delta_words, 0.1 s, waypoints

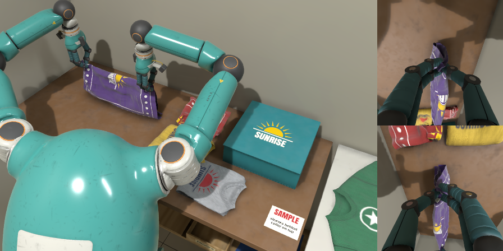R -144 740 1017, 1 99 13, -47 12 -87, 0, tips 0 -8 146, 12 5 147, -12 4 147. L -417 741 1170, 6 99 11, 48 -12 87, 0, tips 0 10 146, 12 -2 146, -12 -2 147. Base. Camera 897, 0 68 74, 100 0 0

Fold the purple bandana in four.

R left 6 down 15 near 11 tipleft 2t500515493i500489495m500487494 L left 7 down 15 near 12 tipnear 2 tipleft 1t500486493i500511495m500511494 B501500500
